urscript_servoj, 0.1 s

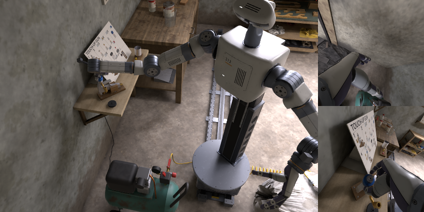R joints 56 33 16 38 -36 -101 113, 516 -711 169, 13 -24 -96, -87 -50 0, 28, tips 15 17 124, 15 75 125, 7 44 65, -10 41 57, -22 42 52. L joints -4 55 33 125 -118 82 -73, 493 411 352, 61 -64 -47, -45 -76 46, 96, tips 15 12 123, 21 -106 124, 4 -106 125, -13 -107 122, -28 -104 102. Torso joints 812. Base. Camera 984 483 1215, -42 -53 -74, -76 65 -3
servoj([0.9724, 0.5765, 0.2741, 0.6602, -0.6357, -1.7560, 1.9676]) # right
rq_move(181) # right
set_thumb([0.015, 0.017, 0.124]) # right
set_index([0.015, 0.075, 0.125]) # right
set_middle([0.007, 0.044, 0.065]) # right
set_ring([-0.010, 0.041, 0.057]) # right
set_little([-0.022, 0.042, 0.052]) # right
servoj([-0.0648, 0.9684, 0.5724, 2.1895, -2.0585, 1.4274, -1.2779]) # left
rq_move(0) # left
set_thumb([0.015, 0.012, 0.123]) # left
set_index([0.021, -0.106, 0.124]) # left
set_middle([0.004, -0.106, 0.125]) # left
set_ring([-0.013, -0.107, 0.122]) # left
set_little([-0.028, -0.104, 0.102]) # left
set_torso([0.812])
set_base([0.000, 0.000, 0.0000])

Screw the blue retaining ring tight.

servoj([0.8916, 0.5738, 0.2843, 0.7859, -0.6002, -1.7424, 1.8622]) # right
rq_move(180) # right
set_index([0.015, 0.076, 0.125]) # right
set_middle([0.007, 0.043, 0.072]) # right
set_ring([-0.010, 0.041, 0.062]) # right
set_little([-0.022, 0.040, 0.056]) # right
set_base([0.000, 0.000, 0.0001])
